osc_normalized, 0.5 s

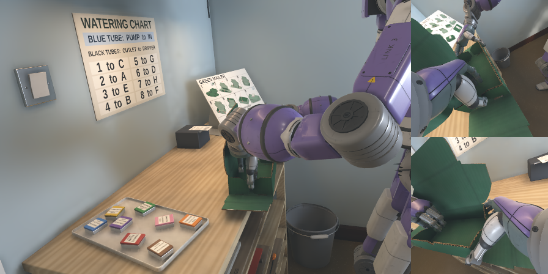R 403 -68 852, -8 82 -56, 100 10 1, 96, tips 13 -20 118, 22 118 115, 5 118 119, -12 111 119. L 381 116 854, 0 0 -100, -18 98 0, 40, tips 16 -23 124, 23 -77 125, 6 -77 125, -10 -40 66. Base. Camera 173 869 1241, 39 -87 -30, -92 -37 -11

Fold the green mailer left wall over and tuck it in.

[0.001, 0.005, -0.002, 0.000, 0.000, 0.000, -1.00, 0.000, 0.000, 0.000, 0.000, 0.000, 0.000, 0.000, 0.000, 0.000, 0.000, 0.000, 0.000, 0.000, 0.000, 0.000, 0.000, 0.000, 0.000, 0.13, -0.008, 0.033, 0.009, 0.000, 0.000, 0.000, 0.000, 0.000, 0.000, 0.000, 0.000, 0.000, 0.000, 0.000, 0.000]
